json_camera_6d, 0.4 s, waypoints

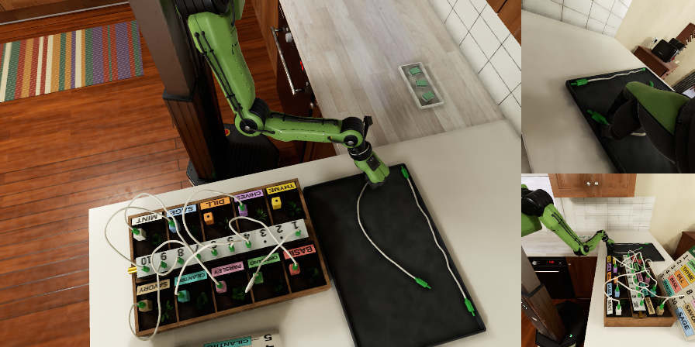R 358 14 1091, 10 38 92, 70 63 -34, 5, tips 15 33 124, 16 63 126, 7 44 74, -10 40 66. Base. Camera 1934, -2 -43 -90
{"arm": {"position": [0.358, 0.014, 1.091], "rotation": [0.705, -0.680, 0.203, 0.702, 0.626, -0.340], "gripper": 0.005, "thumb": [0.015, 0.033, 0.124], "index": [0.016, 0.063, 0.126], "middle": [0.007, 0.044, 0.074], "ring": [-0.010, 0.040, 0.066]}, "base": [0.000, 0.000, 0.000]}

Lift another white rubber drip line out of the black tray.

{"arm": {"position": [0.358, 0.015, 1.092], "rotation": [0.709, -0.675, 0.205, 0.698, 0.628, -0.346], "gripper": 0.000, "thumb": [0.015, 0.040, 0.125], "index": [0.016, 0.057, 0.126], "middle": [0.007, 0.044, 0.074], "ring": [-0.010, 0.040, 0.067]}, "base": [0.000, 0.000, 0.000]}
